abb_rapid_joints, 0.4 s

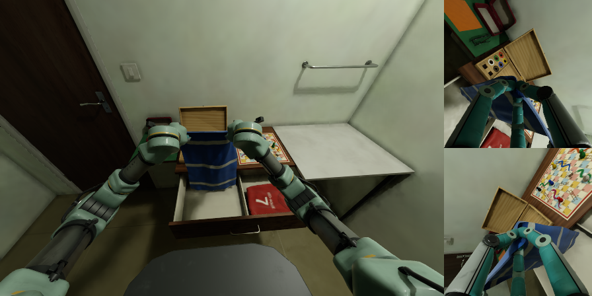R joints 50 14 -37 111 42 -114 -103, 657 -110 481, 88 0 -48, -48 0 -88, 0, tips 0 -4 147, 6 3 149, -11 8 148. L joints 55 21 -45 112 47 -113 -94, 656 126 482, 87 0 -49, 49 0 87, 2, tips 0 4 147, 8 -8 147, -10 -6 147. Torso joints 386. Base. Head -5 40. Camera 112 -7 848, 76 -7 -65, -9 -100 0
T_ROB_R: MoveAbsJ [49.7,14.0,-37.3,111.1,41.6,-114.2,-102.8], vmax, fine, tool0;
T_ROB_R: g_MoveTo 0.1;
T_ROB_R: Set_thumb [0.0,-3.5,146.7];
T_ROB_R: Set_index [6.0,3.5,148.9];
T_ROB_R: Set_middle [-11.0,8.2,148.0];
T_ROB_L: MoveAbsJ [54.6,21.5,-45.3,112.1,46.7,-112.5,-94.3], vmax, fine, tool0;
T_ROB_L: g_MoveTo 1.9;
T_ROB_L: Set_thumb [0.0,3.9,146.8];
T_ROB_L: Set_index [7.6,-8.2,146.8];
T_ROB_L: Set_middle [-9.9,-6.5,146.7];
Set_torso [386.3];
Set_base [0.0,0.0,0.0];
Set_head [-4.9,40.1];

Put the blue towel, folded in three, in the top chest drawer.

T_ROB_R: MoveAbsJ [49.8,14.0,-37.5,108.7,42.3,-113.1,-103.2], vmax, fine, tool0;
T_ROB_R: g_MoveTo 55.1;
T_ROB_R: Set_thumb [0.0,29.2,119.9];
T_ROB_R: Set_index [-36.5,-21.0,101.1];
T_ROB_R: Set_middle [30.1,-17.3,106.7];
T_ROB_L: MoveAbsJ [54.7,21.4,-45.7,109.7,47.4,-111.0,-95.3], vmax, fine, tool0;
T_ROB_L: g_MoveTo 48.5;
T_ROB_L: Set_thumb [0.0,-29.8,119.9];
T_ROB_L: Set_index [-30.3,17.5,106.4];
T_ROB_L: Set_middle [28.2,16.6,107.6];
Set_base [0.0,0.1,0.0];
